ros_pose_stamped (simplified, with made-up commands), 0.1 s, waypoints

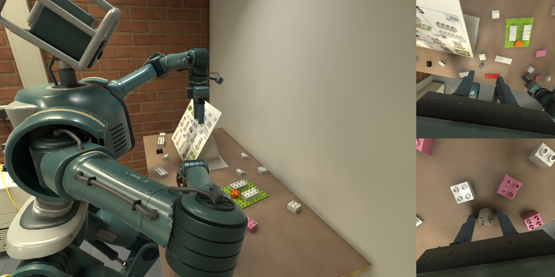R 306 -183 780, 0 0 -100, -36 -93 0, 49. L 397 102 1035, -1 0 -100, 0 -100 0, 49. Base. Camera 191 -659 1287, 28 88 -39, 95 -30 0
right_pose: {position: {x: 0.3062, y: -0.1829, z: 0.7800}, orientation: {x: -0.983, y: 0.185, z: -0.001, w: 0.001}}
right_gripper: {position: 0.0491}
left_pose: {position: {x: 0.3971, y: 0.1018, z: 1.0347}, orientation: {x: -1.000, y: 0.000, z: 0.003, w: 0.002}}
left_gripper: {position: 0.0489}
base: {forward: 0.0000, left: 0.0000, turn_left: 0.000}

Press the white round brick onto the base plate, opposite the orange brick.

right_pose: {position: {x: 0.3063, y: -0.1826, z: 0.7791}, orientation: {x: -0.983, y: 0.185, z: 0.001, w: -0.003}}
left_pose: {position: {x: 0.3979, y: 0.1020, z: 1.0340}, orientation: {x: -1.000, y: 0.000, z: 0.000, w: 0.000}}
base: {forward: -0.0001, left: 0.0001, turn_left: 0.000}
